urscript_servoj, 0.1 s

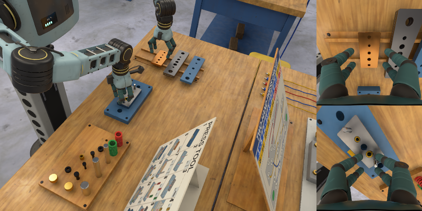R joints 93 23 -109 105 -93 72 -61, 407 -33 59, 1 0 -100, 80 -60 0, 26, tips 19 -21 131, 19 21 131, -19 21 131, -19 -21 131. L joints 99 71 -116 114 -95 73 43, 418 314 62, 0 0 -100, 100 0 0, 66, tips 19 41 131, 19 -41 132, -19 -41 131, -19 41 130. Torso joints 744. Camera 791 -629 803, -24 62 -74, 90 43 7
servoj([1.6201, 0.3943, -1.9037, 1.8241, -1.6146, 1.2498, -1.0682]) # right
rq_move(195) # right
set_thumb([0.019, -0.021, 0.131]) # right
set_index([0.019, 0.021, 0.131]) # right
set_middle([-0.019, 0.021, 0.131]) # right
set_ring([-0.019, -0.021, 0.131]) # right
servoj([1.7209, 1.2469, -2.0231, 1.9873, -1.6570, 1.2660, 0.7466]) # left
rq_move(104) # left
set_thumb([0.019, 0.041, 0.131]) # left
set_index([0.019, -0.041, 0.132]) # left
set_middle([-0.019, -0.041, 0.131]) # left
set_ring([-0.019, 0.041, 0.130]) # left
set_torso([0.744])

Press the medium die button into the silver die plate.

servoj([1.6445, 0.4073, -1.8837, 1.8409, -1.5893, 1.2739, -1.0719]) # right
set_thumb([0.018, -0.022, 0.131]) # right
set_index([0.019, 0.022, 0.131]) # right
rq_move(102) # left
set_index([0.019, -0.042, 0.132]) # left
set_middle([-0.019, -0.042, 0.131]) # left
